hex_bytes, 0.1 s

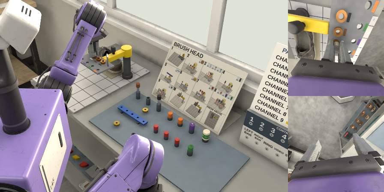R -5 668 402, 0 100 0, 3 0 100, 94. L -245 784 1365, 0 100 1, -74 0 -67, 18. Base. Camera 1001, 0 61 79, 100 0 0

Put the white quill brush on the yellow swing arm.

800800800800800800000800800800800800800FFF800800800
